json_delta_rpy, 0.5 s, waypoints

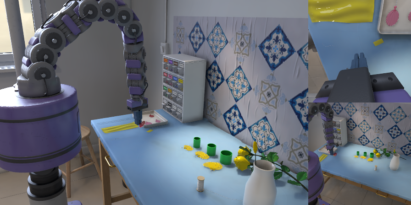R 466 42 78, 1 1 -100, 98 21 2, 5. Base. Camera 28 -1124 601, 39 86 -32, 91 -41 0

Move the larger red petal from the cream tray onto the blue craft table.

{"arm": {"position": {"x": -59.9, "y": -184.3, "z": -6.6}, "rotation": {"roll": -0.2, "pitch": 0.4, "yaw": -14.7}, "grip": 0.06}, "base": {"forward": 0.0, "left": 0.3, "turn_left": 0.0}}
